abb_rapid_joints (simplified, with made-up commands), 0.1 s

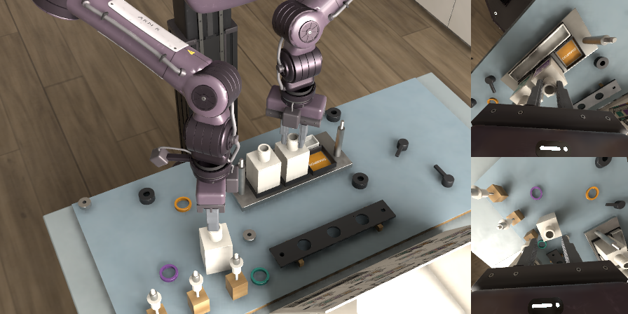R joints 115 39 -130 85 -68 21 72, 551 -278 1023, 0 0 -100, -88 47 0, 46. L joints 106 3 -115 94 -65 14 136, 428 -37 986, 0 1 -100, 71 70 0, 25. Torso joints 808. Base. Camera 1178 -545 1933, -60 30 -74, 45 89 -1
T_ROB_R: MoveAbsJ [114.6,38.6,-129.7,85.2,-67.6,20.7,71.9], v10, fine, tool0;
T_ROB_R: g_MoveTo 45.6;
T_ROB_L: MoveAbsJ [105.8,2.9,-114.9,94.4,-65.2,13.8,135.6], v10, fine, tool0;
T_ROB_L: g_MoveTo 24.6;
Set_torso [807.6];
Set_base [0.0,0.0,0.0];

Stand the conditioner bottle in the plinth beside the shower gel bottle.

T_ROB_R: MoveAbsJ [109.6,39.1,-127.0,83.7,-67.1,17.5,71.1], v200, fine, tool0;
T_ROB_L: MoveAbsJ [105.9,2.9,-114.8,94.4,-65.2,13.8,135.6], v10, fine, tool0;
T_ROB_L: g_MoveTo 14.3;
Set_torso [805.9];
Set_base [0.0,-0.1,0.0];
